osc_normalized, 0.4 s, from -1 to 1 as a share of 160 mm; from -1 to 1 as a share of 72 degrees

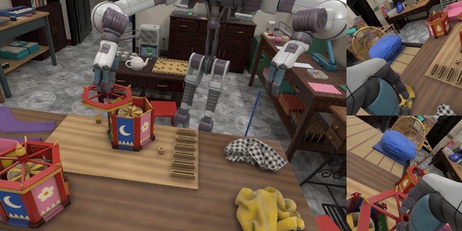R 810 -142 265, 1 -1 -100, 98 19 1, 16, tips 22 40 153, 30 77 154, 6 76 154. L 601 439 345, 0 -1 -100, -99 17 0, 17, tips 21 -39 153, 30 -76 154, 6 -76 154. Camera 1465 425 694, -77 -33 -54, -44 89 8

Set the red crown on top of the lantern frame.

[-0.263, 0.362, -0.084, -0.003, 0.000, 0.134, 0.98, 0.000, 0.000, 0.000, 0.000, 0.000, 0.000, 0.000, 0.000, 0.000, 0.000, 0.000, 0.000, 0.000, 0.000, 0.000, 0.72, 0.000, 0.000, 0.000, 0.000, 0.000, 0.000, 0.000, 0.000, 0.000]
